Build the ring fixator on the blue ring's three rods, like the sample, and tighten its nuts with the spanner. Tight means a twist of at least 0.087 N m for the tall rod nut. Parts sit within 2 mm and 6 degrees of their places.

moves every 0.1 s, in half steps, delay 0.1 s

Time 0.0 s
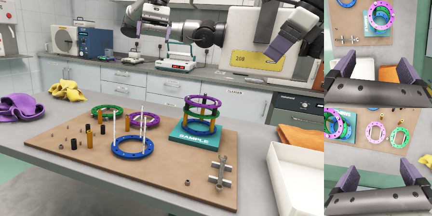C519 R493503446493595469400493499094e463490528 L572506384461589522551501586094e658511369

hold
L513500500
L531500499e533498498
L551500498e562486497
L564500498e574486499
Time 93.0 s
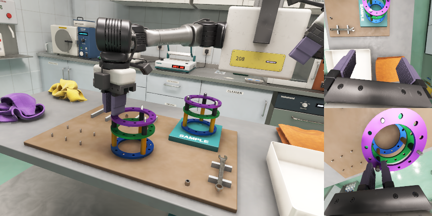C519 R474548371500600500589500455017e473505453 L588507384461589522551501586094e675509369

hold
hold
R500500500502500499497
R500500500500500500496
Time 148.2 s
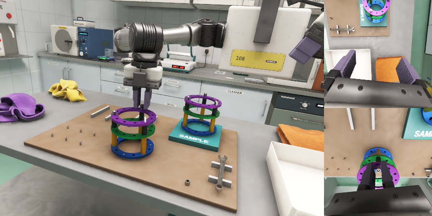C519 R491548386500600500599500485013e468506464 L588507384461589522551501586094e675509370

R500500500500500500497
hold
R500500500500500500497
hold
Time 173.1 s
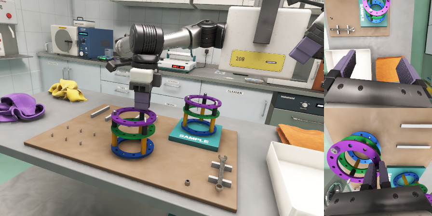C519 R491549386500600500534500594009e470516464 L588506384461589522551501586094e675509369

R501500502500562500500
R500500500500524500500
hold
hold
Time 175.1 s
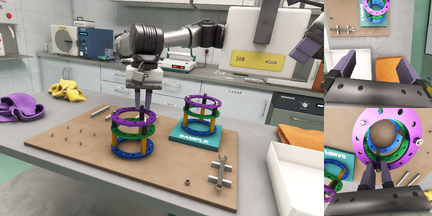C519 R491549386500600500405500467016e469511464 L588507384461589522551501586094e675509369

R500500500500392500500
R500500500502392499500
R498498501502392499500
R500498500500392500500e496484502
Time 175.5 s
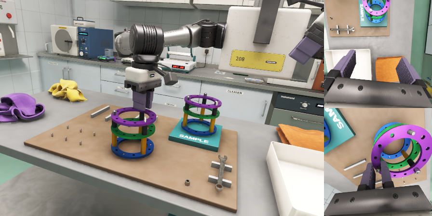C519 R491549386500600501458501409016e468510464 L588507384461589522551501586094e675509369

R500500500500392500500
R500500500500392500500
R500500500500392500500
R500500500502392499500
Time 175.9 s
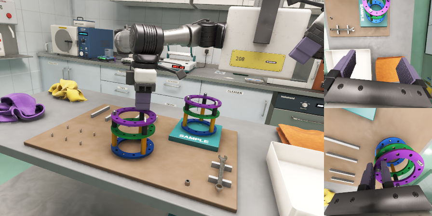C519 R491548386500600500536500407016e468508464 L588507384461589522551501586094e675509369

R500500500502392499500
R500500500500392500500
R500500500500392500500
R500500500500398500500
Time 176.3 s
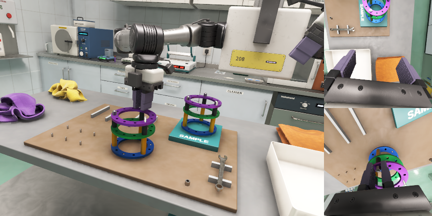C519 R491549386500600500592500462016e468507464 L588507384461589522551501586094e675509369

R500500500500436500500
R500500500
hold
R500500500500500500500
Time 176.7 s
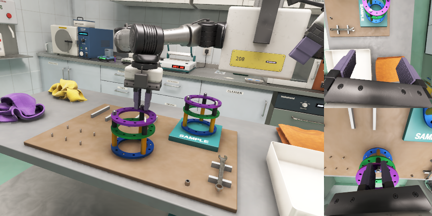C519 R491549386500600500599500489016e468506464 L588507384461589522551501586094e675509369

hold
hold
R500500500500500500497
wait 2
R500500500500500500496
hold
R500500500500500500497
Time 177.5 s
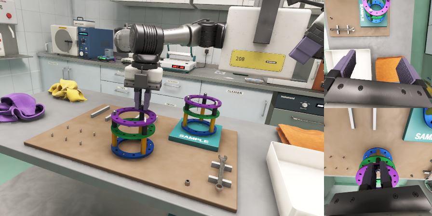C519 R491549386500600500599500489012e468506464 L588507384461589522551501586094e675509369

hold
hold
R500500500500508500500
R500500500500544500500
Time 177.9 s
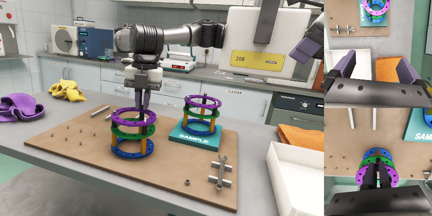C519 R491549386500600500599500487010e468506464 L588507384461589522551501586094e675509369

R500500500500582500500
R500500500500602500500
R500500500500606500500
R500500500500606500500
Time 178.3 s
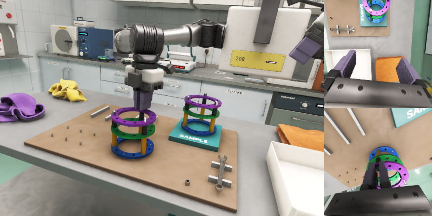C519 R491549386500600500569500427010e468508464 L588507384461589522551501586094e675509369

R500500500500606500500
R498500501500606500500
R498500501498606501500
R498500501498606501500e500500500
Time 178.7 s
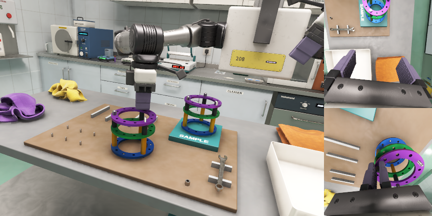C519 R491549386500600500496500400010e468509464 L588506384461589522551501586094e675509369

R498500501500604500500
R500500500500606500500
R500500500501606502500
R501500502500606500500
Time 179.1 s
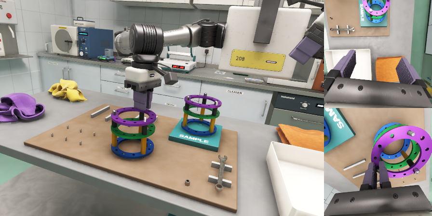C519 R491549386500600500427500432010e469510464 L588507384461589522551501586094e675509369

R501500502500606500500
R499500503500606500500
R501500502500604500500
R501500502500604500500
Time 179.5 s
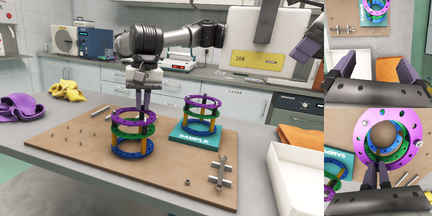C519 R491549386500600500400500504010e469512464 L588506384461589522551501586094e675509369

R501500502500598500500
R501500502500562500500
R501500502500522500512
hold
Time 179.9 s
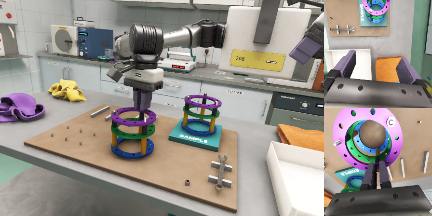C519 R491549386500600500413500549010e469513464 L588506384461589522551501586094e675509369

hold
hold
hold
hold
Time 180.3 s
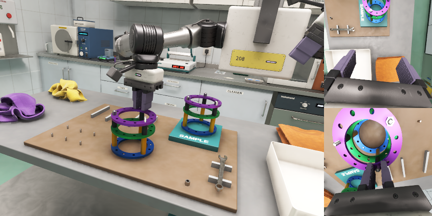C519 R491549386500600500412500548022e469513464 L588507384461589522551501586094e675509369

hold
hold
R501472497500500500504
R503446494
R509442482495496503500
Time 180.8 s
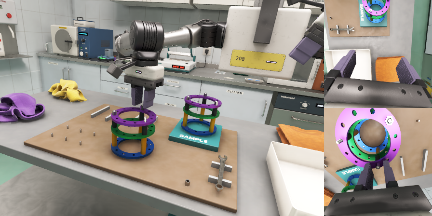C519 R491543385500600500412500548026e469511463 L588507384461589522551501586094e675509369

R517460468489490506500
R530486450484484508500
R539510437481480510500
R544526429478478509500e524508460
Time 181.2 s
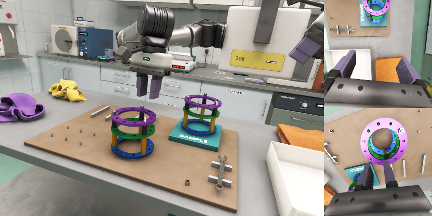C519 R497539375495599489408500539026e472510456 L588507384461589522551501586094e675509369

R547534426475478509500
R546536424472478508500
R546536424472478508500
R547536426473478505500
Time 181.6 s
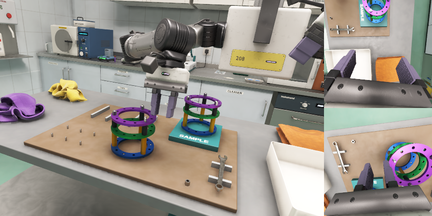C519 R507546359493595469403500523026e478513448 L588507384461589522551501586094e675509369

R549536425473478505500
R547538426472478503500
R546540428472476503500
R537550442473478501500
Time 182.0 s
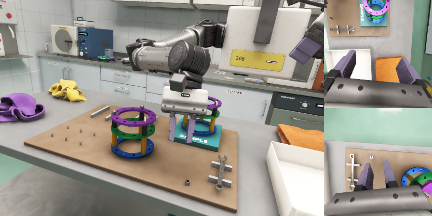C519 R517554343497587450400500506026e486520441 L588507384461589522551501586094e675509369

R528560458475480500500
R514556479482486500500
R505544493489492501500
R499524498495496498500
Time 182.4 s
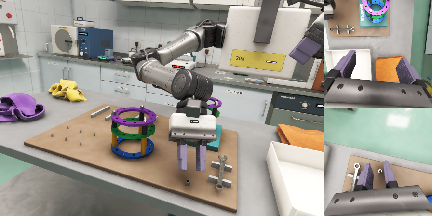C519 R521565337503580439400500495026e489527441 L588507384461589522551501586094e675509369

R500508500497498499500
hold
hold
R500514500500496500500
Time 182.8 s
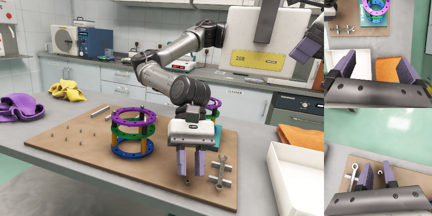C519 R522566337504579438400500494026e489528442 L588507384461589522551501586094e675509369

R500524500500492500500
R500526500502492499500
R500518500500494500500
hold
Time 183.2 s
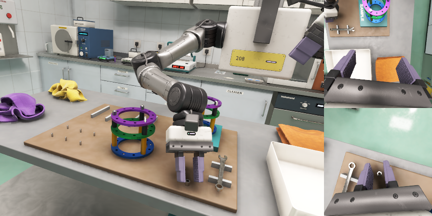C519 R522571337507579439401500489026e490529442 L588507384461589522551501586094e675509369

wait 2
R500500500500500500495
hold
R500500500500500500495
R500500500500500500495
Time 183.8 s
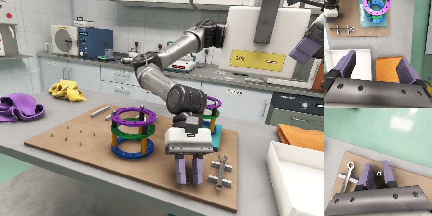C519 R522571337507579439401500489021e490529442 L588507384461589522551501586094e675509369

R500500500500500500495
hold
R500500500500500500495
R500500500500500500495
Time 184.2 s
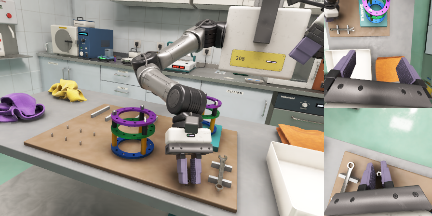C519 R522571337507579439401500489016e490529442 L588507384461589522551501586094e675509369

hold
R500500500500500500497
hold
R500500500500500500497
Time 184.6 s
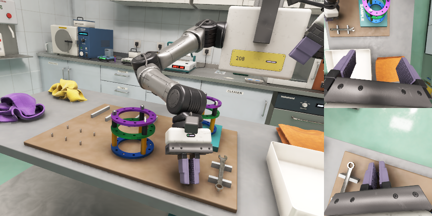C519 R521571337507579439401500489009e490529442 L588507384461589522551501586094e675509369

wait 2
R497490504
R492470506500504500500
R480452517500510500500
R462440536500516500500
R450432551500520500500
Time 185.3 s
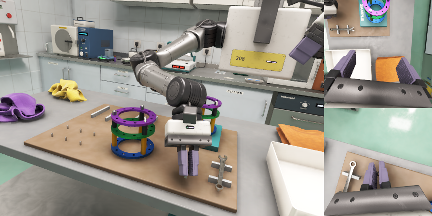C519 R519564340504579439400500494009e485526446 L588506384461589522551501586094e675509369

R444428557500522500500
R444426557502524499500e453460545
R443424555502524499500
R443426555500524500500
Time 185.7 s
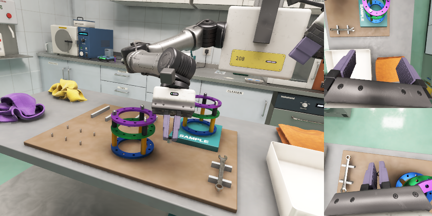C519 R507548352494579439401500510009e475518456 L588507384461589522551501586094e675509369

R446430556500524500500
R455450548500520500500
R464482535500516500500
R477512521502510499500
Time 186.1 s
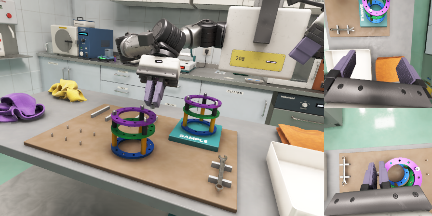C519 R496536363484579440403500526009e469513464 L588507384461589522551501586094e675509369

R489530510
R497530504
R500518500
hold
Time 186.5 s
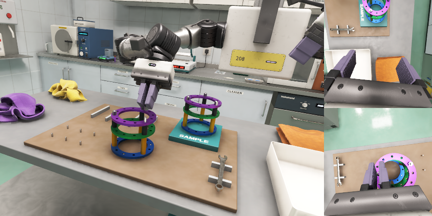C519 R494541365483579441404500529009e469516466 L588507384461589522551501586094e675509369

hold
hold
R499502485
R499504471498500501500
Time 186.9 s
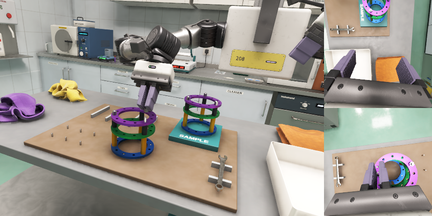C519 R494541364483579442404500529009e469516465 L588507384461589522551501586094e675509369

R500506478
R500506491
R500510500
R501512502
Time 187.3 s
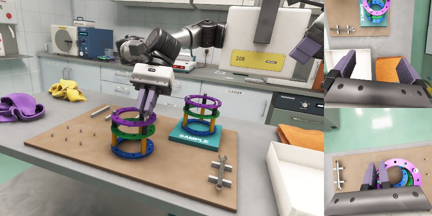C519 R494543361482579441404500529009e470517463 L588507384461589522551501586094e675509369

R500512500
R500510500
R500508500
hold
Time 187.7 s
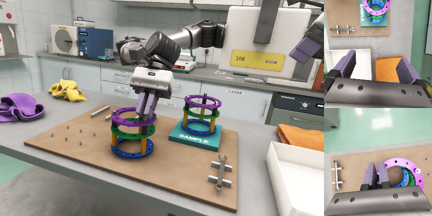C519 R494545361482579441404500529009e471518463 L588507384461589522551501586094e675509369

hold
R498500501500500500511
hold
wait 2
R500500500
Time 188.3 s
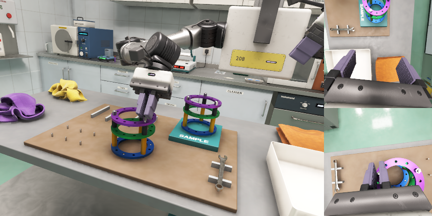C519 R494545361482579441404500529018e470518464 L588507384461589522551501586094e675509369

hold
R502500499503500501500
R501504502514500497500
R500506504525500491500
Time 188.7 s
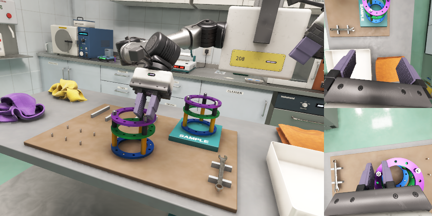C519 R494545361482580442404500529020e471517462 L588507384461589522551501586094e675509369

R502504504533500490500
R503504505537500489500
R504504507537500489500
R504504507536500488500
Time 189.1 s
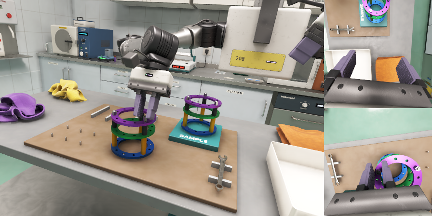C519 R494546362489593464404500529020e474514455 L588507384461589522551501586094e675509369

R503504505536500488500
R501504506537500489500
R503502505529500491500
R502500504521500493500
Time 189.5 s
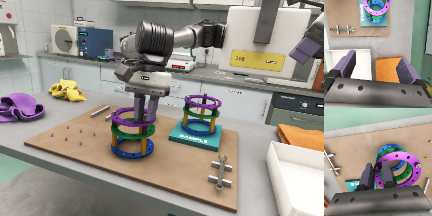C519 R495547364497599490404500529020e479512447 L588507384461589522551501586094e675509369

R499500503514500497500
R499500503508500498500
hold
hold
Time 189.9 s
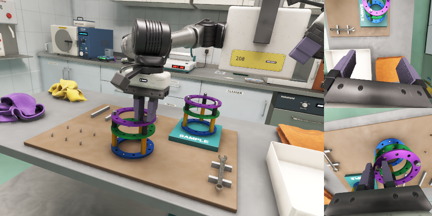C519 R495547364500600499404500529020e480511445 L588506384461589522551501586094e675509369

hold
R501500497
R500500496500500500497
hold
hold
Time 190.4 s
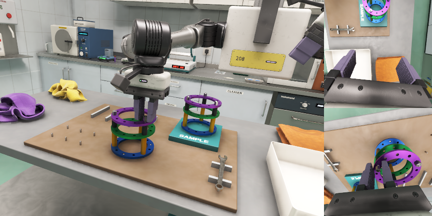C519 R495547364500600499404500529020e481511444 L588507384461589522551501586094e675509369

hold
R500500500500500500497
hold
R500500500500500500497
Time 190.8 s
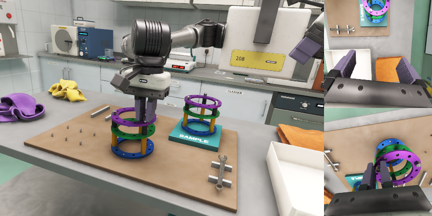C519 R495547364500600499404500529014e481511444 L588507384461589522551501586094e675509369

hold
R500500500500500500497
hold
R500500500500508500500
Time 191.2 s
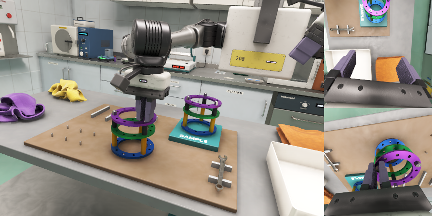C519 R495547364500600499404500529009e481511444 L588507384461589522551501586094e675509369

R500500500500546500500
R500500500500586500500
R500500500500606500496
R502500499500610500508
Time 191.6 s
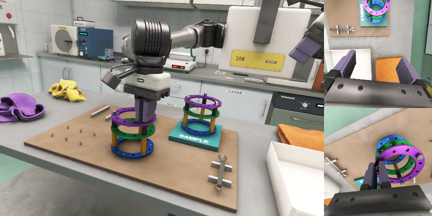C519 R495547364500600500425500566009e481512444 L588507384461589522551501586094e675509369

R502500499500610500500
R502500499500610500500
R502500499500610500500
R502500499500610500500
